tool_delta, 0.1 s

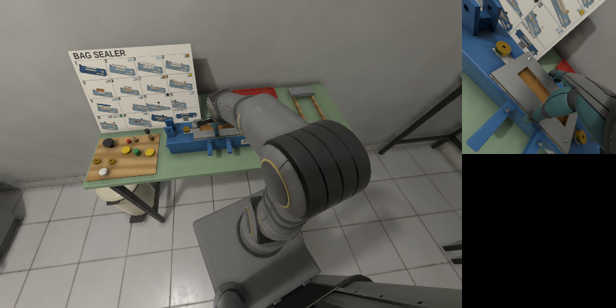R -54 514 427, 1 99 -15, -20 14 97, 81, tips 11 17 107, 22 118 84, 2 115 89. Base. Head -25 57. Camera 1374, 0 84 54, 100 0 0

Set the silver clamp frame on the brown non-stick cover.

R500500500500500500500t499499500i500501498m500499500 B500500500
